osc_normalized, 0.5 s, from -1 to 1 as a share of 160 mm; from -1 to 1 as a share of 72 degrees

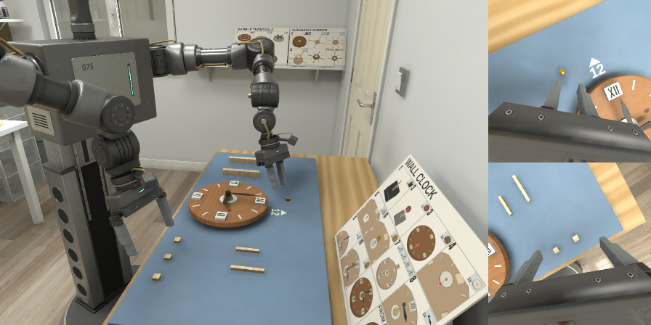R 506 -229 120, 33 2 -95, 7 -100 0, 110. L 596 234 72, 33 -9 -94, -26 -96 0, 30. Camera 1002 -639 566, -48 78 -40, 85 53 0

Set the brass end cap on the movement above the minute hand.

[0.000, 0.000, 0.000, 0.000, 0.000, 0.000, -1.00, 0.056, 0.065, -0.017, 0.004, 0.000, 0.080, 0.46]
